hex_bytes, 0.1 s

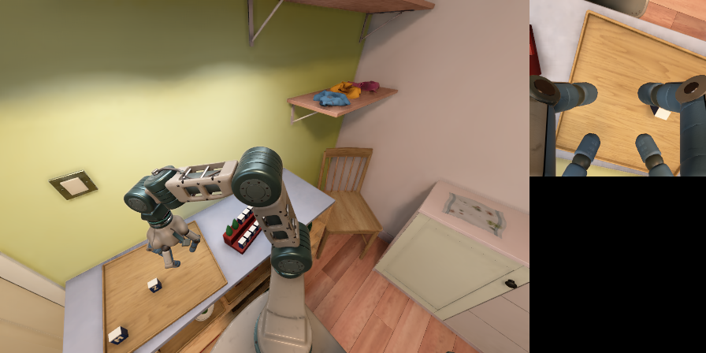R -289 564 312, -1 100 0, -98 -1 -20, 65, tips 0 -42 157, 42 0 157, 0 42 157, -42 0 158. Base. Camera 1581, 0 62 79, 100 0 0

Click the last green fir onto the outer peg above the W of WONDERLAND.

83F851802800800800991800800800800800800800800800800800800800800800
